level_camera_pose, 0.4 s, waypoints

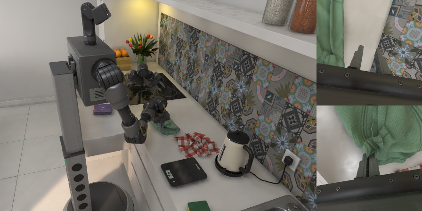R 75 936 1313, 10 99 3, 93 -11 34, 3. L 67 740 1551, 66 72 23, 67 -70 25, 28. Base. Camera 1323, 3 50 87, 100 -6 0
R519734578510599503593489534003 L517685638566572523567430525028 B500500500

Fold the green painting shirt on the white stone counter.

R518733576512599504593487534006
